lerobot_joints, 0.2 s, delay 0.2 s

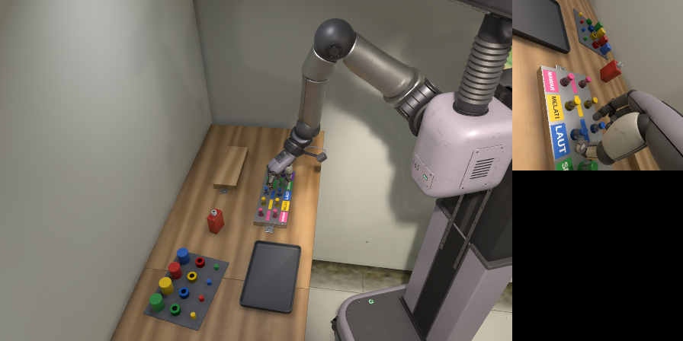R joints 134 6 -22 130 -48 44 18, 417 -233 58, 4 1 -100, 97 26 4, 23, tips 12 15 105, 13 64 105, 6 37 58, -8 34 52. Torso joints 817. Base. Camera 611 619 889, -11 -74 -66, -98 20 -6
{"j1.pos": 133.9, "j2.pos": 6.0, "j3.pos": -22.0, "j4.pos": 129.8, "j5.pos": -48.0, "j6.pos": 43.5, "j7.pos": 18.4, "grip.pos": 28, "thumb_x.pos": 12.2, "thumb_y.pos": 15.4, "thumb_z.pos": 104.6, "index_x.pos": 12.6, "index_y.pos": 64.2, "index_z.pos": 105.5, "middle_x.pos": 5.5, "middle_y.pos": 37.3, "middle_z.pos": 57.6, "ring_x.pos": -8.0, "ring_y.pos": 34.3, "ring_z.pos": 52.3, "t1.pos": 816.8, "forward.pos": 0.0, "left.pos": 0.0, "turn_left.pos": 0.0}

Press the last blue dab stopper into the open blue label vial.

{"j1.pos": 147.4, "j2.pos": 9.6, "j3.pos": -26.0, "j4.pos": 126.5, "j5.pos": -71.0, "j6.pos": 31.5, "j7.pos": 36.2, "grip.pos": 32, "thumb_x.pos": 12.3, "thumb_y.pos": 13.2, "thumb_z.pos": 104.5, "index_x.pos": 12.8, "index_y.pos": 65.7, "index_z.pos": 105.4, "middle_x.pos": 5.5, "middle_y.pos": 36.3, "middle_z.pos": 62.2, "ring_x.pos": -8.0, "ring_y.pos": 33.8, "ring_z.pos": 55.2, "t1.pos": 817.3, "forward.pos": 0.0, "left.pos": 0.0, "turn_left.pos": 0.0}
